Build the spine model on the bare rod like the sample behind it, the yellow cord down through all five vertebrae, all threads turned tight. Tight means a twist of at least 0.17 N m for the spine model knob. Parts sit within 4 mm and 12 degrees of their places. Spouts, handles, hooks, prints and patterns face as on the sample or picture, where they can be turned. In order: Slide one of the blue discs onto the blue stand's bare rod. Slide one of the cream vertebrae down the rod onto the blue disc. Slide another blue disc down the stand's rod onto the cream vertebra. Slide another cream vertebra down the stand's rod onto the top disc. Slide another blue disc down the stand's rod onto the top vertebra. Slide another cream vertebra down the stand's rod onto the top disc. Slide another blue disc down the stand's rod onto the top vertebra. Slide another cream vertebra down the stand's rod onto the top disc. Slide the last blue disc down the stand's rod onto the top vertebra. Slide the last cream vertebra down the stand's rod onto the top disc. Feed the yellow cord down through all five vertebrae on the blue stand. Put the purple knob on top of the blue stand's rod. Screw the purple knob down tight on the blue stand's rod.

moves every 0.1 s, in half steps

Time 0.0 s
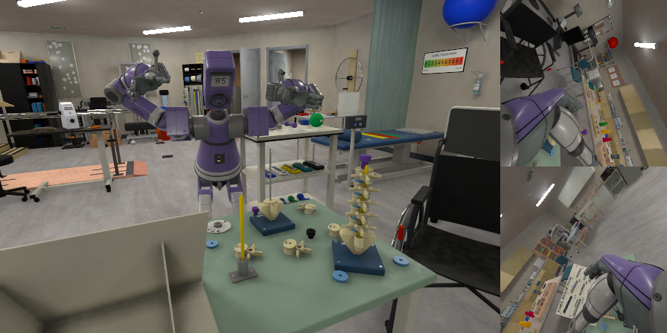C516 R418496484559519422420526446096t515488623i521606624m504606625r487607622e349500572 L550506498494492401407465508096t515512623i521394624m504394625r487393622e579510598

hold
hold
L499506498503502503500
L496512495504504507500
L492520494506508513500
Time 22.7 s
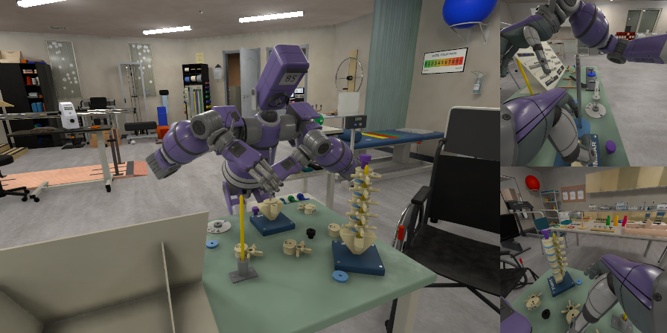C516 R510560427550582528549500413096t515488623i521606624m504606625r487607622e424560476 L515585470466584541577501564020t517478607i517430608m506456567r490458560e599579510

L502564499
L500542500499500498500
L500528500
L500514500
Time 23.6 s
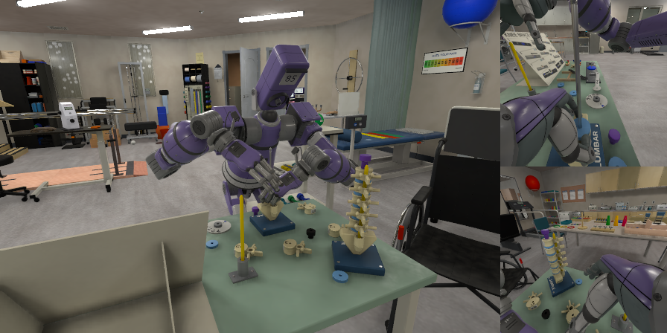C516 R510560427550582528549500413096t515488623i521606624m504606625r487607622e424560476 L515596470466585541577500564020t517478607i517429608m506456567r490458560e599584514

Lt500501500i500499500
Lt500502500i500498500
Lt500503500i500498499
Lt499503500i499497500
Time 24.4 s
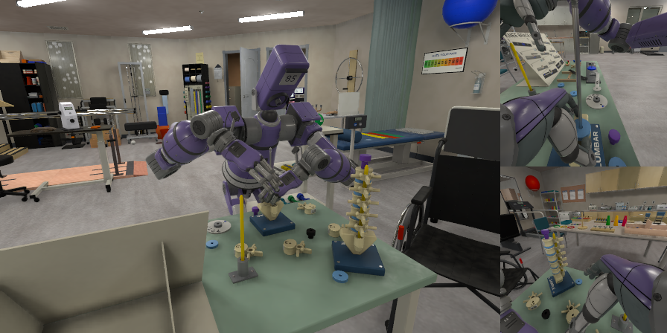C516 R511560427550582528549500413096t515488623i521606624m504606625r487607622e424561476 L516594470466585541577500564026t516482607i516425608m506457572r490459563e599584513

L510460487m500500503
L524454472
L531456463r500500501
L528466465m500500501
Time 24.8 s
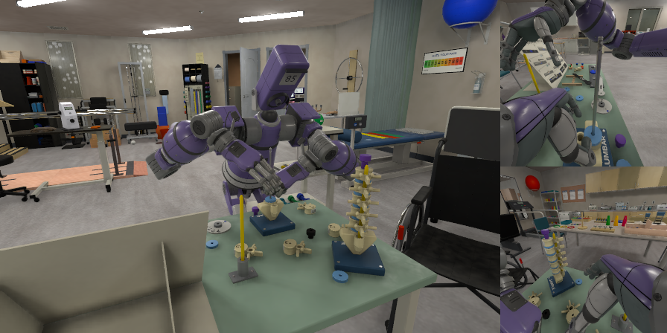C516 R511560427550582528549500413096t515488623i521606624m504606625r487607622e424561476 L520586464466585541577500564025t516481607i516425608m506457574r490459565e600578510

L520478478
hold
L503498497
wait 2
Lt500501501i500499502
Lt501505508i499493510
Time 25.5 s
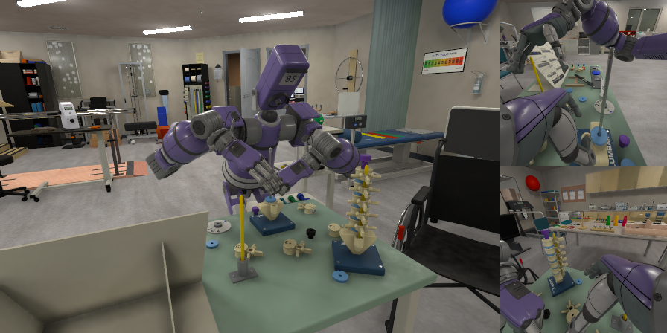C516 R510560427550582528549500413096t515488623i521606624m504606625r487607622e424561476 L522584462466585541577500564026t516481607i516425608m506457574r490459566e600575509

Lt503515515i498482516
Lt499524515i499476513
Lt499524508i500482506
Li501490500
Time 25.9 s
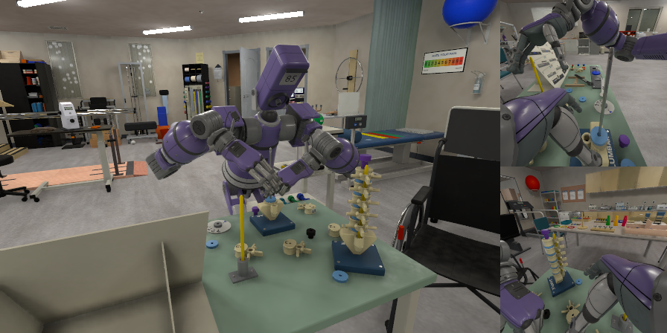C516 R510560427550582528549500413096t515488623i521606624m504606625r487607622e424561476 L522584462466585541577500564062t517505624i515399625m506457574r490459566e600575509

Lt498507499i500496499
hold
hold
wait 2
L500482500500494500500t500494502i500509502
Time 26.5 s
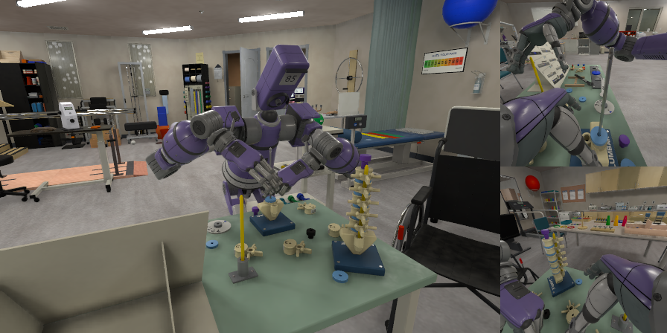C516 R510560427550582528549500413096t515488623i521606624m504606625r487607622e424561476 L522584462466585541577500564071t515512623i515395624m506457574r490459566e600575509

L499464498501488502500t500488502i500515502
L508466494501486502500t500487501i500515501
L522480489501486502500t500490500i500511500
L548502485500480500500i500508500
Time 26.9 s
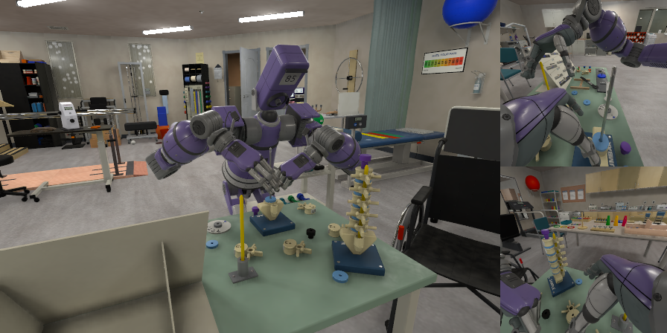C516 R510560427550582528549500413096t515488623i521606624m504606625r487607622e424561476 L524578460462584538571500570049t515499626i515412626m506457574r490459566e602573509

L574518482501472502500i500504500
L595530479501466502500t500498498i500503500
L604532480501464502500t500493500
L608534479501462502500t500498500i500505500m500500499
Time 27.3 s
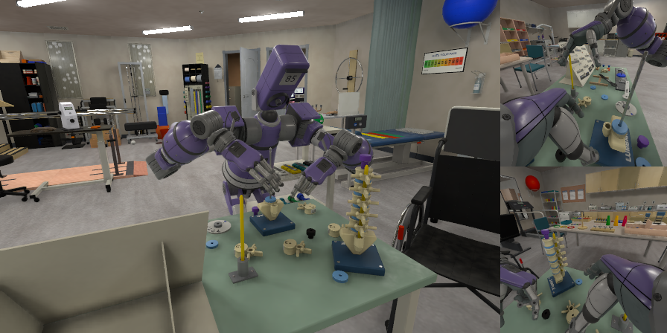C516 R511560427550582528549500413096t515488623i521606624m504606625r487607622e424561476 L541583456453584529553501585042t515494625i515417626m506457574r490459566e612577519

L608534482503460503500t500499500i500501500m500499500e552510564
L606536483501462502500t500497500m500499500
L606540483501462502500t500497500i500498500m500500501
L598546482501462502500t500501500i500499500
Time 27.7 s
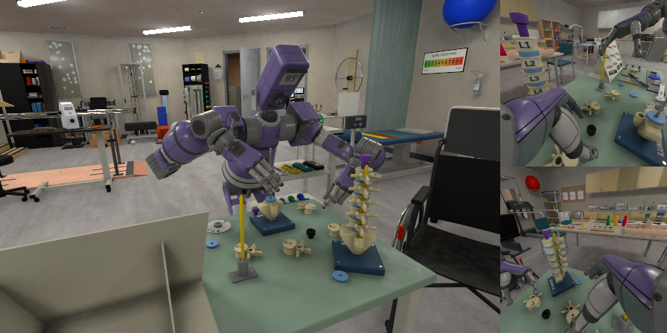C516 R511560427550582528549500413096t515488623i521606624m504606625r487607622e424561476 L563590451446583515528500596038t515490625i515418626m506456574r490459566e622579532

L585552486501464502500t500497500i500505500m500501499
L552550493501472502500t500499500i500499500m500500499
L521544497500482500500t500497500i500502500
L502526499500492500500t500500499i500497500m500500501
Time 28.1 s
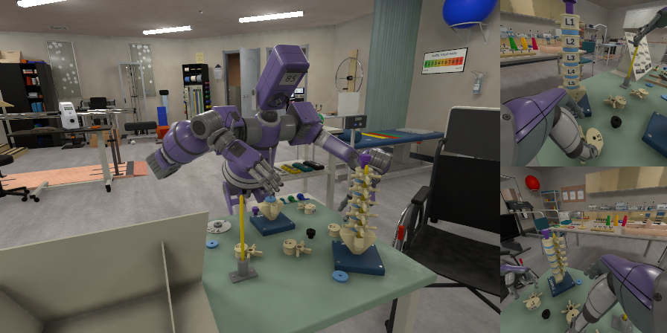C516 R511560427550582528549500413096t515488623i521606624m504606625r487607622e424561476 L575600449443582505508500600036t515489625i515419626m506456574r490459566e624583540

L499510498500496500500
hold
hold
L500502500t500500501
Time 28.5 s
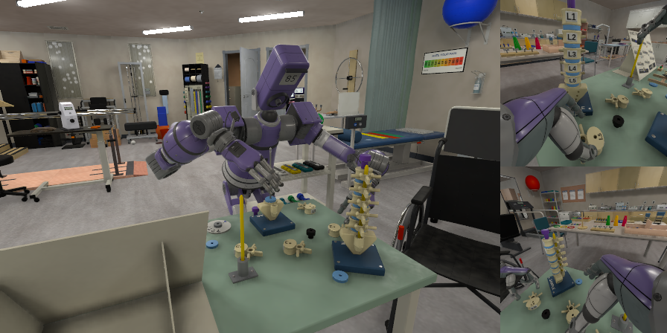C516 R510560427550582528549500413096t515488623i521606624m504606625r487607622e424561476 L575601449442582503506500600037t515489624i515417626m506457575r490459566e624584541

hold
hold
hold
L486510502
L473522502
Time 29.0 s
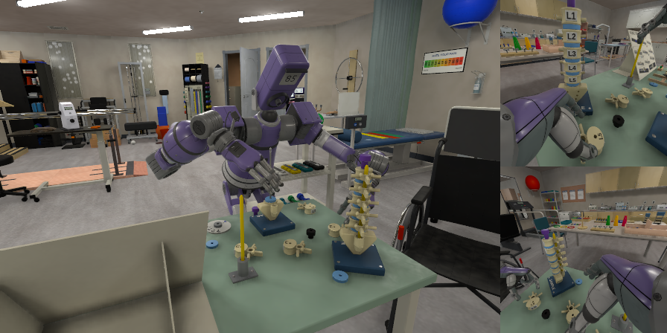C516 R511560427550582528549500413096t515488623i521606624m504606625r487607622e424561476 L574602449443582503506500600037t515489625i515417626m506457575r490459566e624584541

L467534502
L474538501499500498500
L486538502
L496528501
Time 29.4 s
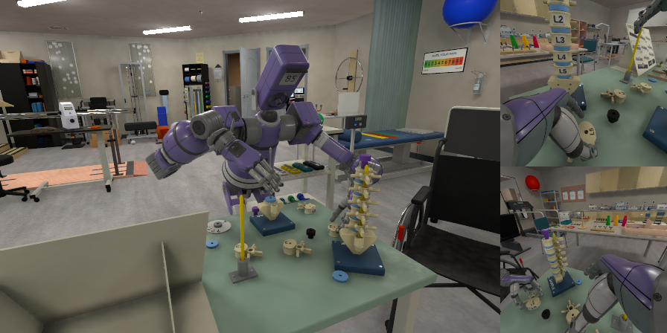C516 R510560427550582528549500413096t515488623i521606624m504606625r487607622e424561476 L569610449443582503506500600037t515489625i515417626m506457575r490459566e621588541

L500518500
hold
hold
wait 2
Lt500496500i500505500
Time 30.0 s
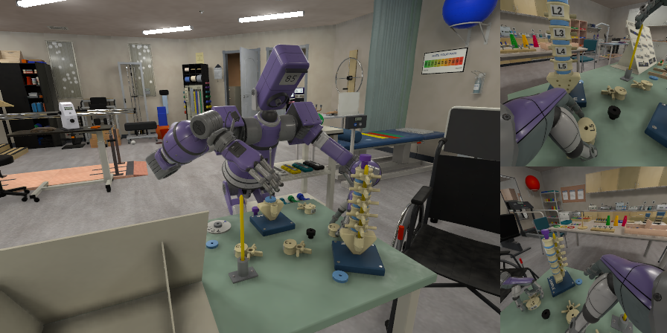C516 R510560427550582528549500413096t515488623i521606624m504606625r487607622e424561476 L569612449443582503506500600037t515489625i515417626m506457575r490459566e621589542

Lt500490500i500511500
Lt500489500i500512500
Lt500491500i500506500
Lt500499499i501504499m500500499
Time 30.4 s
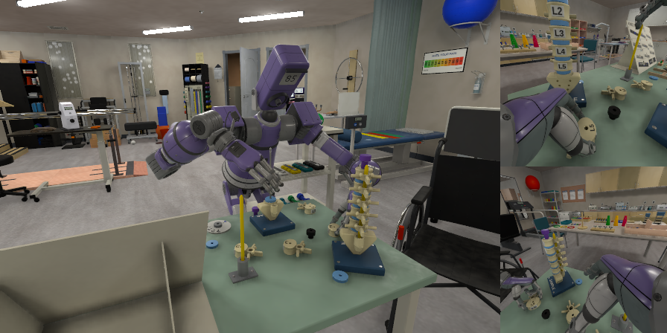C516 R510560427550582528549500413096t515488623i521606624m504606625r487607622e424561476 L569612449443582503506500600028t515483625i515424626m506457575r490459566e621589542

Lt500495498i501509498m500500497r500500498
Lt501491498i502512497r500500497
Li501510498m500500497
Lt501488499i501510499m500500497r500500497
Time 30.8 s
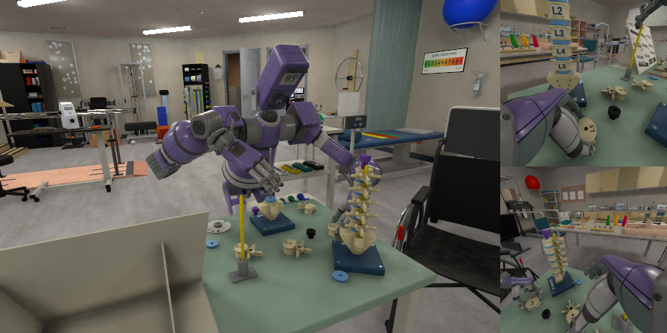C516 R510560427550582528549500413096t515488623i521606624m504606625r487607622e424561476 L569612449443582503506500600028t515484624i515426625m506457571r490459563e621589542

Lm500500497r500500497
Lm500500497
Li501511498m500500497r500499497
hold
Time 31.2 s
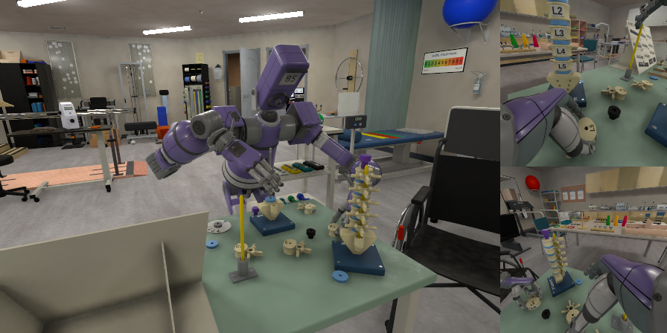C516 R510560427550582528549500413096t515488623i521606624m504606625r487607622e424561476 L569612449443582503506500600027t515483624i515425626m506456567r490459559e621589542

L500490500i501512498m500500497r500499497
L500470500
L493442501500508500500
L481416503500520500500t502489498i501511498m500499498r500499499
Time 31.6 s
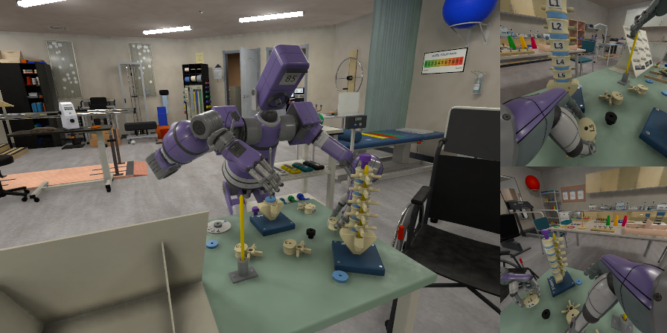C516 R511560427550582528549500413096t515488623i521606624m504606625r487607622e424561476 L568604449443582505510500600027t515483625i515426626m506456565r490458557e622587540

L465402506500528500500e502456453
L454400508500532500500e496452446
L444400511500534500500
L439404512500534500500
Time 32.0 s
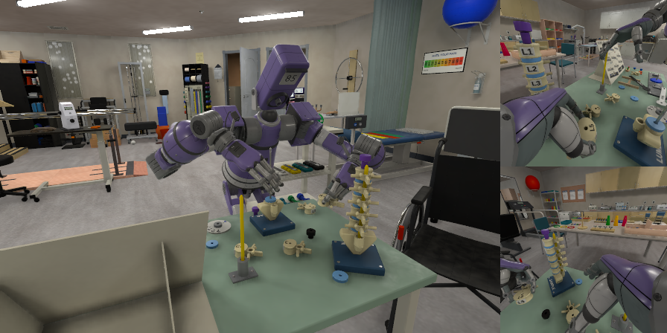C516 R511560427550582528549500413096t515488623i521606624m504606625r487607622e424560476 L558583452446582518532500595028t516483624i515426626m506455563r490457556e621577529

L435402513500534500500
L434406515501534502500
L433410517500534500500
L431408517500534500500
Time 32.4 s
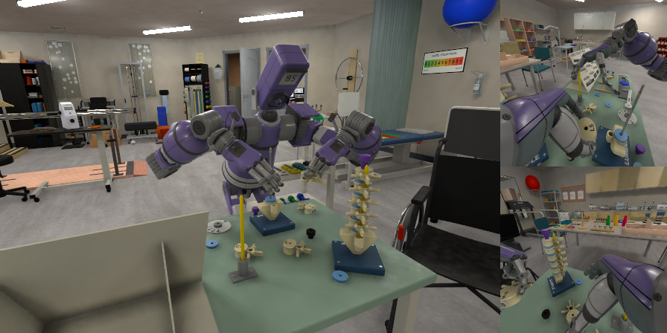C516 R511560427550582528549500413096t515488623i521606624m504606625r487607622e424560476 L545564456452582531554500584028t516483624i515426626m506455563r490457556e614567516

L429410518500532500500
L426412518500534500500
L426416521500534500500
L424416525501532502500
